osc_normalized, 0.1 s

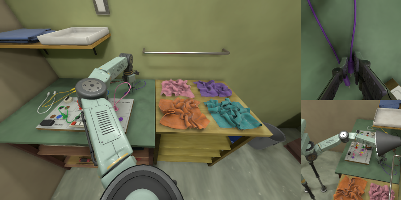R 889 18 20, 0 0 -100, -86 -52 0, 13. Base. Camera 237 -15 511, 72 -13 -69, -18 -98 0

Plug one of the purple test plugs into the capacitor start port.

[-0.001, 0.000, 0.032, 0.000, 0.000, 0.000, 0.83, 0.000, 0.000, 0.000]
